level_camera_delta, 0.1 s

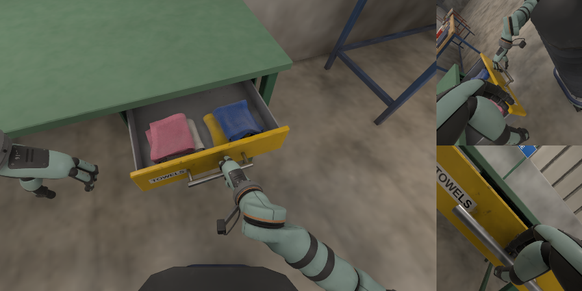R 20 531 235, -14 91 40, -30 -42 85, 17, tips 13 24 105, 18 53 105, 3 53 105. L -256 351 124, -19 98 -8, -90 -21 -37, 42, tips 13 -12 105, 18 -67 105, 3 -67 105. Base. Head 0 45. Camera 1253, 0 86 52, 100 0 0

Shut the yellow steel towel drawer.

R500500500500500500492t500505500i500495500m500495500 L500500500500500500499t500500500m500500500 B500500500 E500501
